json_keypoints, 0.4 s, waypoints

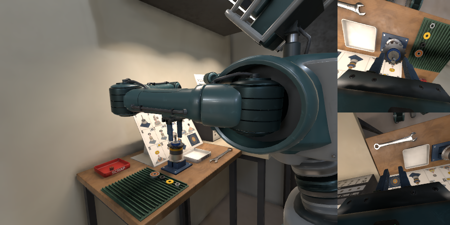R 408 -242 1070, 0 -1 -100, -1 100 -1, 26. L 442 17 1025, 0 -1 -100, -2 100 -1, 50. Base. Camera -59 558 1227, 70 -71 -13, -72 -70 -6
{"right": {"points": [408.7, -241.0, 1190.4, 408.5, -265.3, 1070.6, 407.8, -219.4, 1070.1]}, "left": {"points": [442.7, 17.4, 1144.7, 441.8, 51.6, 1024.5, 443.1, -18.2, 1024.9]}, "base": [0.0, 0.0, 0.000]}

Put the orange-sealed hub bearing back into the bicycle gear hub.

{"right": {"points": [408.5, -241.0, 1190.5, 408.3, -265.3, 1070.7, 407.6, -219.4, 1070.2]}, "left": {"points": [444.1, 47.1, 1171.8, 443.3, 81.2, 1051.5, 444.5, 11.5, 1052.0]}, "base": [-0.2, 0.1, 0.000]}
